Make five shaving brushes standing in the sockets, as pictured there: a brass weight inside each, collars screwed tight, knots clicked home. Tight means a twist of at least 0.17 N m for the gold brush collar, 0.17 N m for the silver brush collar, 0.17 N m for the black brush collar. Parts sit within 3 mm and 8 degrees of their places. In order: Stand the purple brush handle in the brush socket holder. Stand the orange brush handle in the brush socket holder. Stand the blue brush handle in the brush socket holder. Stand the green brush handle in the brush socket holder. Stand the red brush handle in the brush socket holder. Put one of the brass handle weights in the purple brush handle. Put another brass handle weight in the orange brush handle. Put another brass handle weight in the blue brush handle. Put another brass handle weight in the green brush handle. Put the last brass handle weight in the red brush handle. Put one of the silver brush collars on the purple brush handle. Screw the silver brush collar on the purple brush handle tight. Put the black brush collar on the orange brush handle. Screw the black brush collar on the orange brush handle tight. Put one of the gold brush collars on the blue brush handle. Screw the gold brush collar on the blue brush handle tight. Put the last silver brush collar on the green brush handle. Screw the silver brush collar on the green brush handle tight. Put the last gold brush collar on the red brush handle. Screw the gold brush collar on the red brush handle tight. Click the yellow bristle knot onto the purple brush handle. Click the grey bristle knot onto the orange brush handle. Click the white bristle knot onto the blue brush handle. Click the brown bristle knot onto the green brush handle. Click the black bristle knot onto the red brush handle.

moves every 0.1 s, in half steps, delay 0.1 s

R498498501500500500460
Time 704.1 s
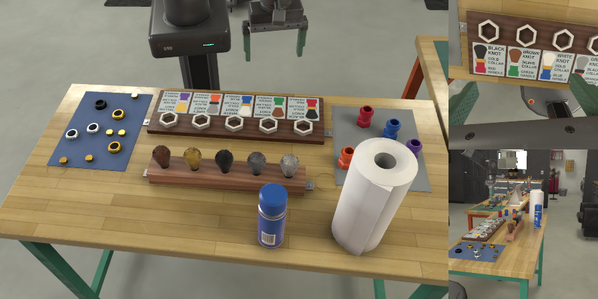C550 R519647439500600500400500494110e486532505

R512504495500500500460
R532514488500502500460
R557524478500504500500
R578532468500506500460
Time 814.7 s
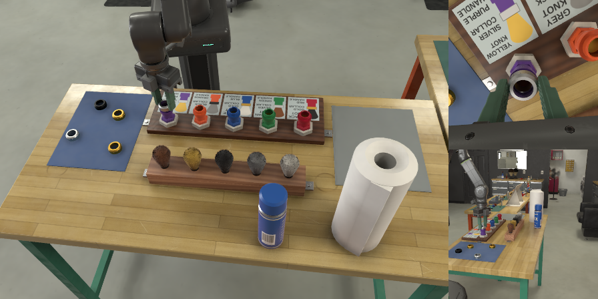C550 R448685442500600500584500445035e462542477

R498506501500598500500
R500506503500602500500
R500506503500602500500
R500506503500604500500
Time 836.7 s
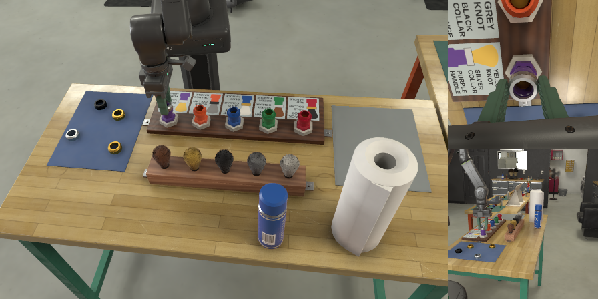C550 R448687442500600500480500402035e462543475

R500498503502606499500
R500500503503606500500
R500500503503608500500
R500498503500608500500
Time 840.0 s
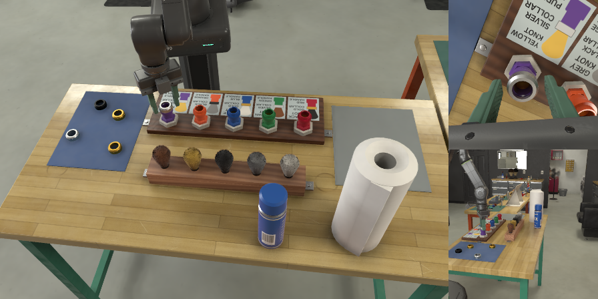C550 R447687442500600500582500558050e462543475

R501498502500400500500
R501498502500400500500
R500500503500398500500
R500500503500398500500
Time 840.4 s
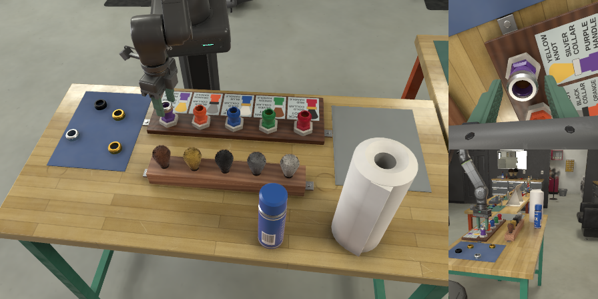C550 R448687442500600500518500598050e462543475

R500498503500400500500
R500498500500400500500
R500498500500400500500
R500500503500400500500
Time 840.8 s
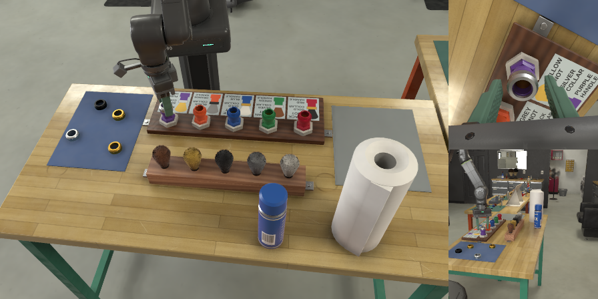C550 R448687442500600500445500583050e462543475

R500500503500398500500
R501498502500398500500
R501498502500400500500
R500498503500400500500
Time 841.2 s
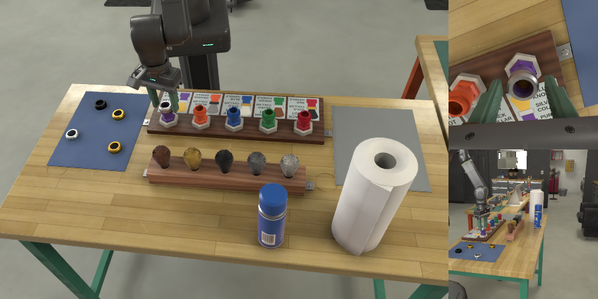C550 R448687442500600500402500521050e462543475

R498500501500398500500
R498500501500398500500
R501498502500400500500
R501498502500400500500
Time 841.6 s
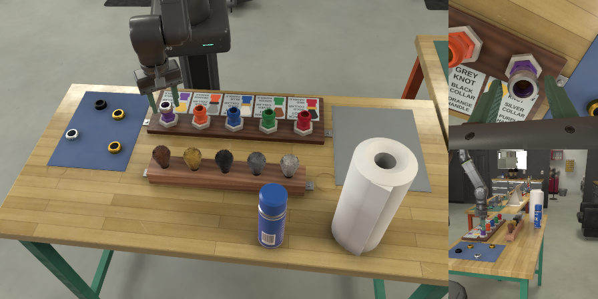C550 R448687442500600500415500447050e462543475

R500496503500406500500
R497480503500440500500
R491464505498478501500
R478464511498488501500
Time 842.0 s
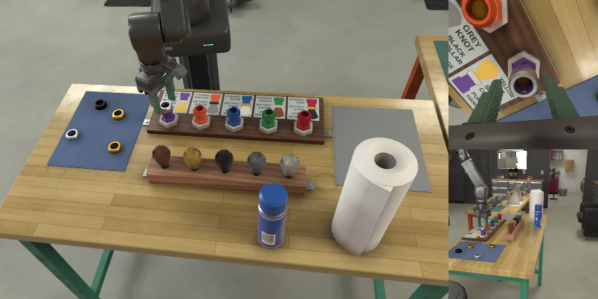C550 R447683442500600500448500414050e461540479

R463476518500482500500
R443494525500474500500
R425512532500470500500
R419522534500468500500
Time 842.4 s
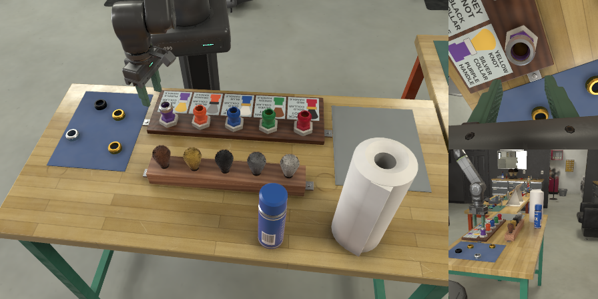C550 R435681447500600500465500406050e454539482

R418524536501466502500
R419524537501464502500
R419524534498466501500
R419524534498466501500
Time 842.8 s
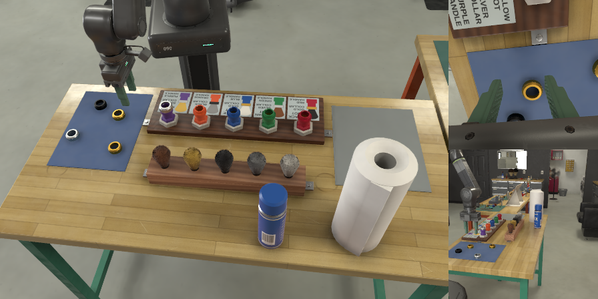C550 R419686454501600500487501401050e444541479

R419522534501464502500
R420522536501466502500
R425522535498468501500
R441518526498474501500
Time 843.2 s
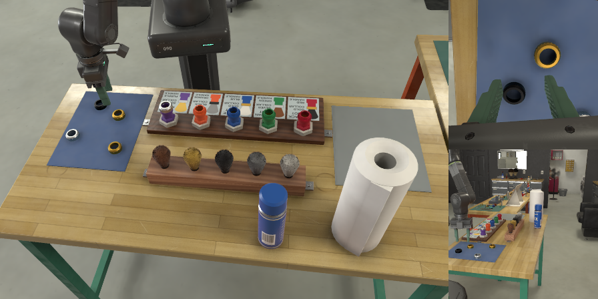C550 R401692461501600500513500401050e429545478

R460512518501482502500
R482504510
hold
R501498502498500501500
